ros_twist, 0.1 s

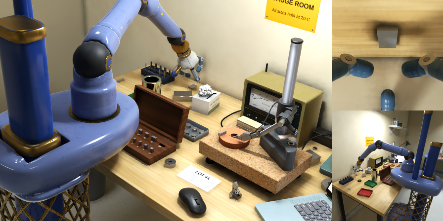R 739 167 53, 53 0 -85, 43 87 26, 37, tips 0 -27 132, 23 13 133, -23 13 132. Base. Camera -747 -1066 942, 64 60 -48, 70 -72 3

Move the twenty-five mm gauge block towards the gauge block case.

twist: {linear: {x: 0.005, y: 0.002, z: -0.106}, angular: {x: 0.00, y: 0.00, z: 0.00}}
gripper: {position: 0.037}
thumb: {thumb_x: 0.000, thumb_y: 0.000, thumb_z: 0.000}
index: {index_x: 0.000, index_y: 0.000, index_z: 0.000}
middle: {middle_x: 0.000, middle_y: 0.000, middle_z: 0.000}
cmd_vel: {linear: {x: 0.000, y: 0.000}, angular: {z: 0.00}}
